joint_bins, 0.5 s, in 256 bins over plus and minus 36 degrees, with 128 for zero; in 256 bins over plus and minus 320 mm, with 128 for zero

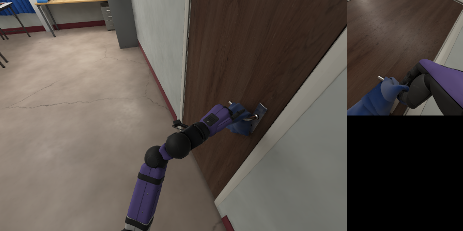R joints -46 26 107 45 -31 -29, 578 328 1056, 81 12 -58, 57 9 82, 1, tips 12 31 120, 22 46 118, 3 48 123, -13 47 120, -28 100 99. Torso joints 175. Base. Head 64 47. Camera 235 72 1459, 30 62 -73, 90 -44 0

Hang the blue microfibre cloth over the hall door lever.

130 110 103 111 159 162 0 128 128 128 128 128 128 128 128 128 128 128 128 128 128 128 128 128 128 128 128 128
